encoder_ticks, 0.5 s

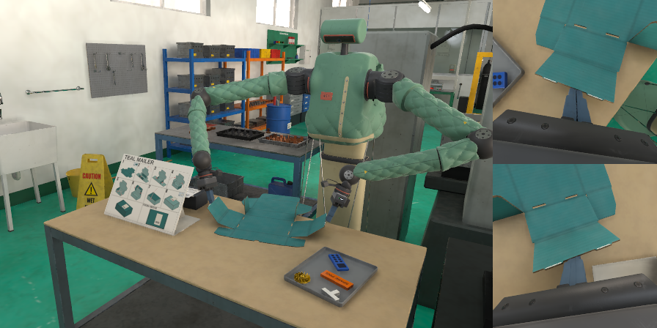R joints 69 63 -101 100 89 -43 -67, 714 -366 70, 14 37 -92, 97 12 20, 0. L joints 63 54 -102 124 38 -54 16, 580 149 70, 30 -26 -92, -91 -37 -20, 0. Torso joints 853. Base. Camera 2020 575 745, -83 -48 -29, -51 86 2
2837,2769,901,3191,3066,1558,1289,0,2760,2657,888,3457,2486,1430,2225,0,853,0,0,2048

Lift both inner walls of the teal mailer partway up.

2868,2749,922,3274,3090,1511,1340,0,2812,2579,916,3457,2564,1423,2222,5,853,0,0,2048
